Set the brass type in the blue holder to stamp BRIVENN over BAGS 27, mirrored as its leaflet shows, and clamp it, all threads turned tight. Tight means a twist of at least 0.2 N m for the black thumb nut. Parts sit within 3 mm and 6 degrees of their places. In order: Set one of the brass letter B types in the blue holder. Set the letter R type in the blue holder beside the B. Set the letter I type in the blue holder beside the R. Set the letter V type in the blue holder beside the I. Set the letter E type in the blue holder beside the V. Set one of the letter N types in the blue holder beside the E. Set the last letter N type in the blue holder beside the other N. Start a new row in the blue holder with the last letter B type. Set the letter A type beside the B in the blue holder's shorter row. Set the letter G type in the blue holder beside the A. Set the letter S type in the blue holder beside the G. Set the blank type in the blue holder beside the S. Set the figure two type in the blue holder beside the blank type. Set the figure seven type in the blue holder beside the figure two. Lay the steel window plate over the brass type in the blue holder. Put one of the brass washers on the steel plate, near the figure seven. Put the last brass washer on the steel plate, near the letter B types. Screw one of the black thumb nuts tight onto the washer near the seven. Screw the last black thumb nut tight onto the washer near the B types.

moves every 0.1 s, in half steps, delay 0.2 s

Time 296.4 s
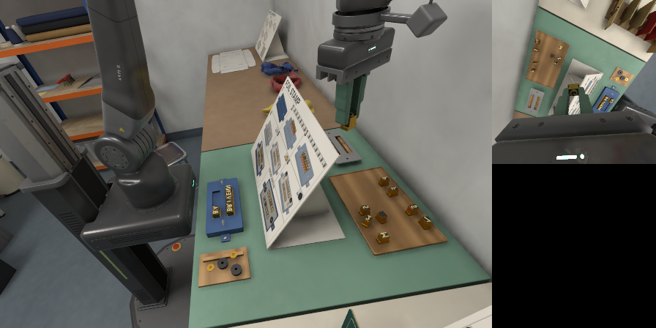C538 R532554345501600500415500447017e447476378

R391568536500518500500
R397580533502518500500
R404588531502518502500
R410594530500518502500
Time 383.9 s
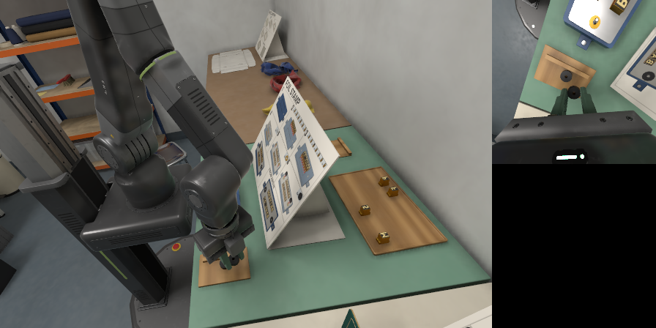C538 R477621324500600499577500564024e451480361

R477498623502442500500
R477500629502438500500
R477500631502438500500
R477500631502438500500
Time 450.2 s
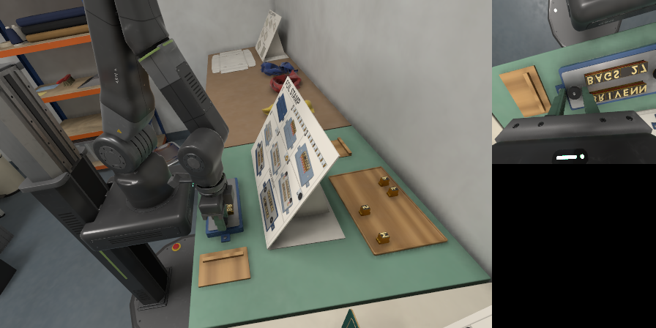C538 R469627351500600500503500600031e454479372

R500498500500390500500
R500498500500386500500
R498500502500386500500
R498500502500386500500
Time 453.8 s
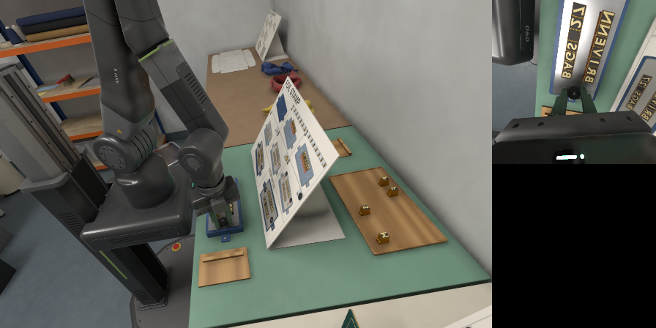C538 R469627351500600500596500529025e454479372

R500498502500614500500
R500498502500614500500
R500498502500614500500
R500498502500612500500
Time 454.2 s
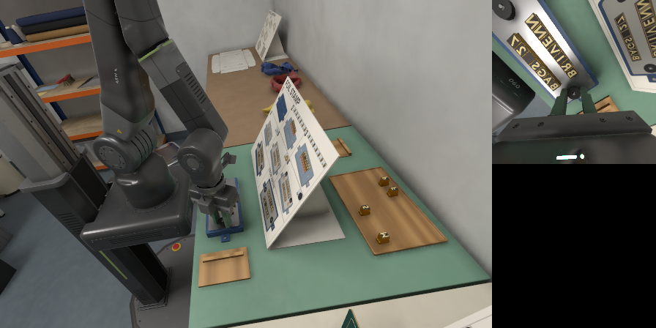C538 R469627351500600500585500447025e454479372

R500498502500612500500
R502498500500614500500
R502498500500614500500
R502498500500612500500
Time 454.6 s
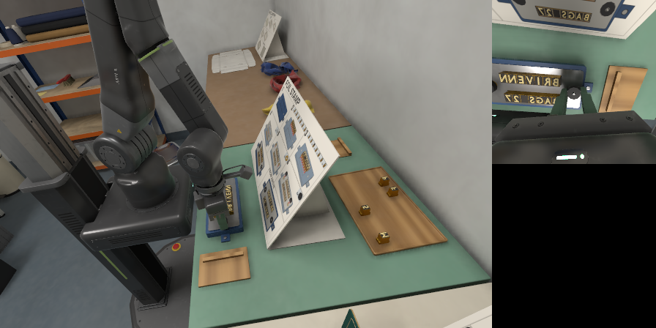C538 R469627351500600500516500401025e454479372

R502498500500614500500
R502498500500614500500
R500498498498614500500
R498498500500614500500
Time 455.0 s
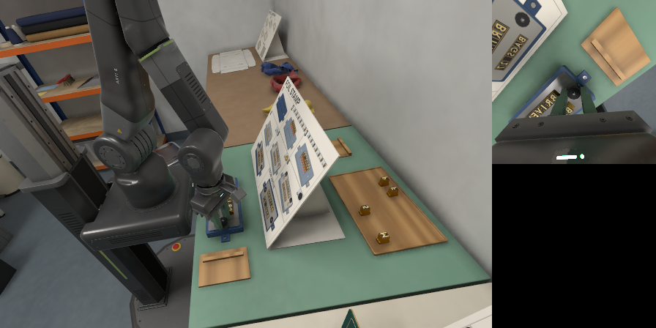C538 R469627351500600500436500423025e454480372

R498498502500614498500
R500500500500614498500
R500500500500614500500
R500498500500610500500
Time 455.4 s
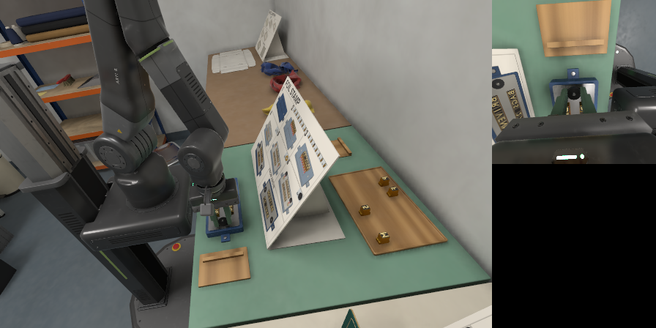C538 R469627351500600500400500498024e454479372

R500498502498584500500
R500500500500556500500
R500500500500528500500
R500500500500510500500
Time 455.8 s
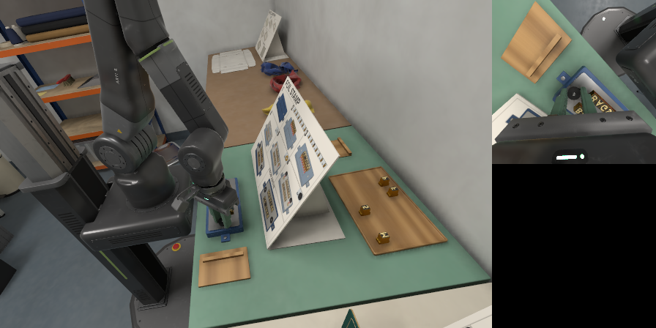C538 R469627351500600500422500563024e454479372

hold
hold
R500500500500514498500
R500500500500526498500
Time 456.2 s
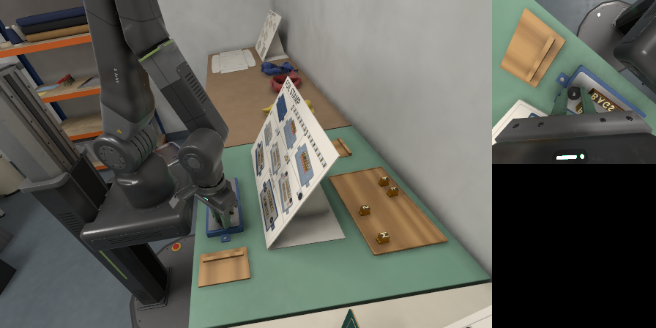C538 R469627351499600500427499568023e454480372

R500500500498530500500
R500500500498528500500
R500500500500518500500
hold
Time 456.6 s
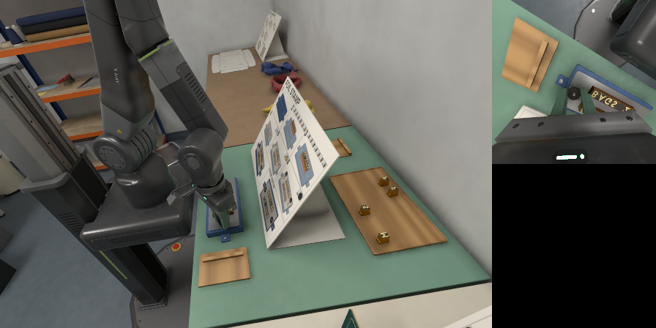C538 R469627351500600500439500579024e454479372

hold
R500498500500502500510
R500498500500502500506
hold
hold
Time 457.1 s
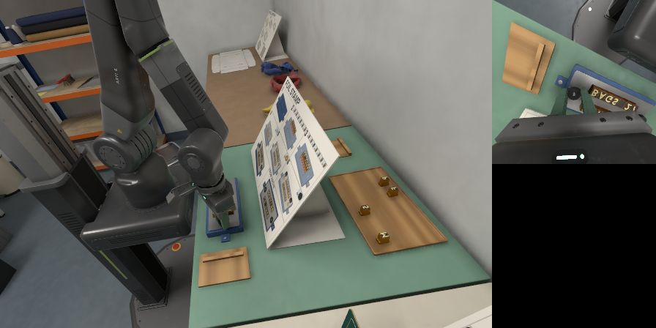C538 R469627351500600500442500582024e454480372

hold
hold
hold
R498488502
R498472502
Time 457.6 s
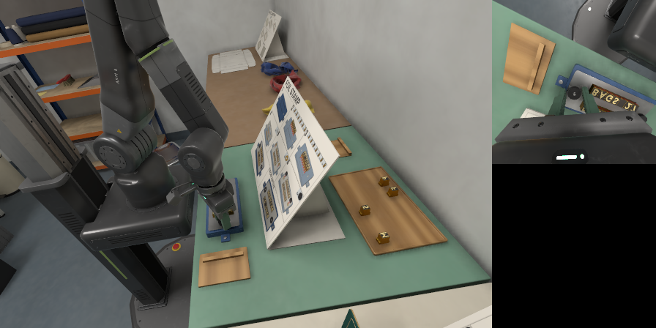C538 R469627351500600500443500582030e454479372

R492446505
R481424511
R464414522
R450420529
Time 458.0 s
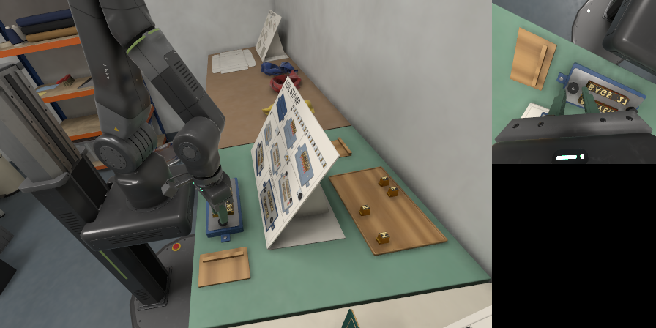C538 R468618351500600500443500582030e445476375

R456440527
R471462518
R487484509
hold
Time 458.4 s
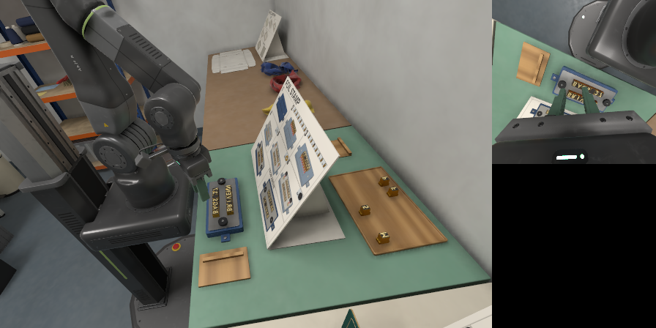C538 R459603357500600500443500582030e414470384

R502500500
hold
hold
hold
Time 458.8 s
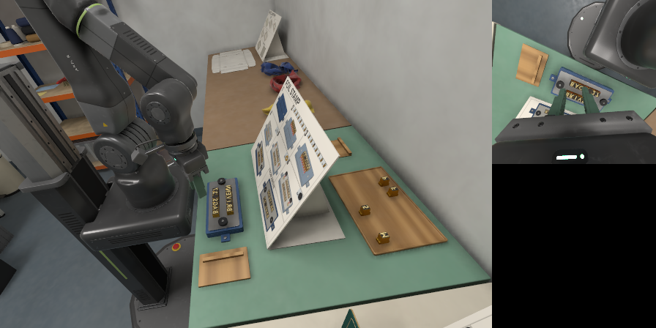C538 R458602357500600500443500582030e409470385

R500500500
hold
hold
hold
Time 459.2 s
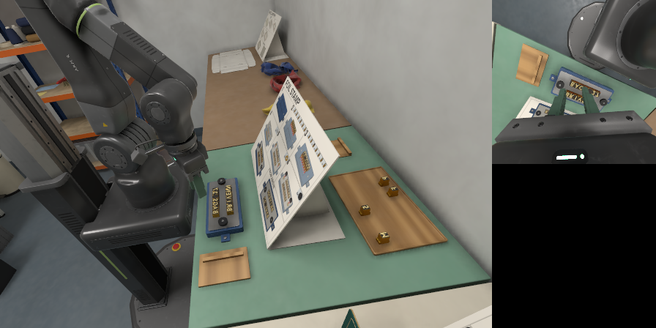C538 R458602357500600500443500582030e410470385

hold
hold
hold
hold
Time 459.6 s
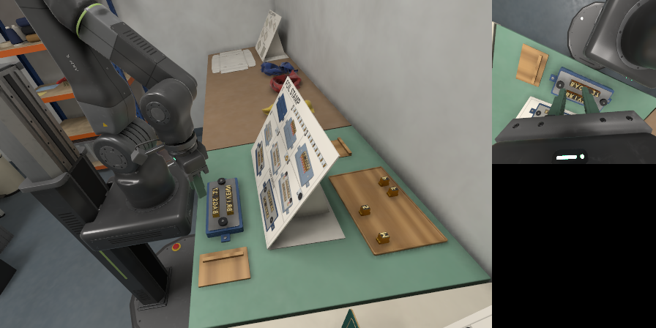C538 R458602357500600500443500582030e410470385

done
